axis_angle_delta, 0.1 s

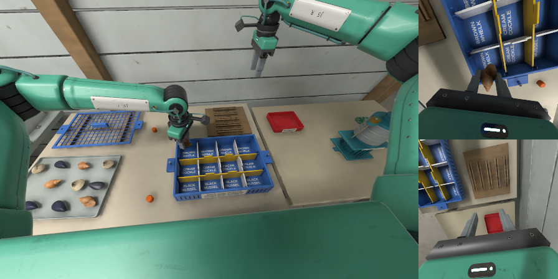R 677 -247 302, 1 0 -100, 100 1 1, 50. L 483 63 110, 0 1 -100, -91 41 1, 34. Base. Camera 128 -8 577, 61 -5 -79, -9 -100 0

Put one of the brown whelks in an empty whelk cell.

right position: 0.0 0.1 0.0; rotation: -1.00 -0.05 0.05 0.1
left position: 0.1 -0.9 -1.0; rotation: -0.94 -0.28 -0.20 0.4; gripper: 2.9
base: 0.0 0.0 0.0
